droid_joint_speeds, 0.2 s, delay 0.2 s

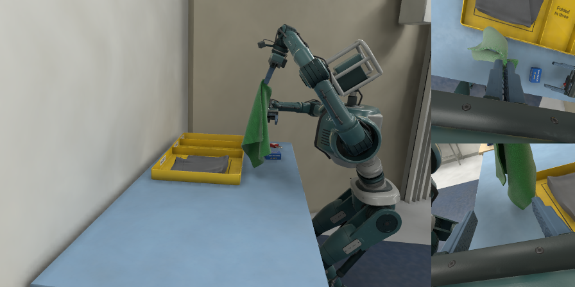R joints 81 83 -76 111 -18 65 -78, 382 -214 208, 1 97 -25, 100 -1 0, 79. L joints 143 14 -87 73 120 -105 -110, 396 22 433, 34 -6 -94, 6 -99 9, 4. Torso joints 265. Base. Camera 389 1539 555, 14 -95 -26, -99 -15 2

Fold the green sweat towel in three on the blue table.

[0.00, 0.00, 0.00, 0.00, 0.00, 0.00, 0.00, 0.28, 0.00, 0.00, 0.00, 0.00, 0.00, 0.00, 0.00, 0.97, 0.000, 0.000, 0.000, 0.00]
